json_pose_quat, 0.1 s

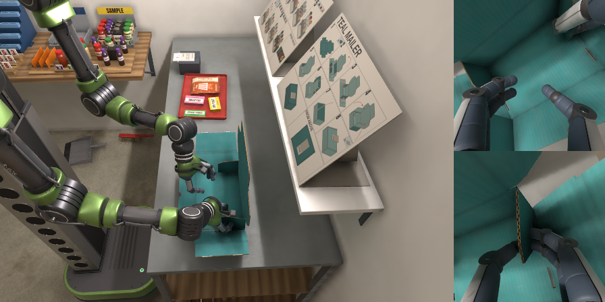R 569 -185 853, 45 10 -89, -20 -96 -20, 0, tips 0 -7 144, 12 6 144, -12 7 146. L 496 -55 906, 47 -2 -88, -57 -77 -28, 40, tips 0 29 145, 12 -27 146, -12 -28 147. Base. Camera 517 -656 1806, 6 64 -77, 100 -6 2
{"right": {"position": [0.569, -0.185, 0.853], "rotation": [0.078, -0.963, 0.121, -0.226], "gripper": 0.000, "thumb": [0.000, -0.007, 0.144], "index": [0.012, 0.006, 0.144], "middle": [-0.012, 0.007, 0.146]}, "left": {"position": [0.496, -0.055, 0.906], "rotation": [0.071, -0.912, 0.329, -0.234], "gripper": 0.040, "thumb": [0.000, 0.029, 0.145], "index": [0.012, -0.027, 0.146], "middle": [-0.012, -0.028, 0.147]}, "base": [0.000, 0.000, 0.000]}

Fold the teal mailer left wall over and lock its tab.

{"right": {"position": [0.567, -0.185, 0.844], "rotation": [0.080, -0.965, 0.122, -0.218], "thumb": [0.000, 0.018, 0.129], "index": [0.012, -0.014, 0.135], "middle": [-0.012, -0.014, 0.135]}, "left": {"position": [0.456, -0.067, 0.917], "rotation": [0.114, -0.800, 0.524, -0.268], "index": [0.012, -0.028, 0.146]}}
